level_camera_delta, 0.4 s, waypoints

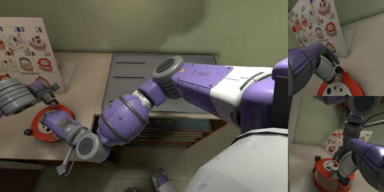R -325 462 144, -66 74 14, -51 -58 64, 30, tips 15 25 123, 24 70 126, 7 70 125, -10 40 66. L -361 464 251, 0 100 2, 62 1 -79, 27, tips 15 -26 124, 24 -68 125, 6 -68 125, -10 -40 66. Base. Head -29 60. Camera 535, 0 86 51, 100 0 0

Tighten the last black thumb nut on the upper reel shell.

R501510499500500499527t494473500i501499500r500500500 L500501501500395500501t500499500i500500500m500501500r500500500 B500500500 E500500
